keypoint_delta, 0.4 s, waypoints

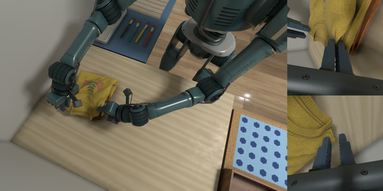R -331 599 191, -35 90 -26, -45 -40 -80, 16. L -177 608 181, -80 54 26, 51 84 -17, 4. Base. Camera 684, 1 93 38, 100 -1 0

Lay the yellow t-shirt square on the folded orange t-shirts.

R498500494497499493497496494 L500500500502504499498496501 B500500500
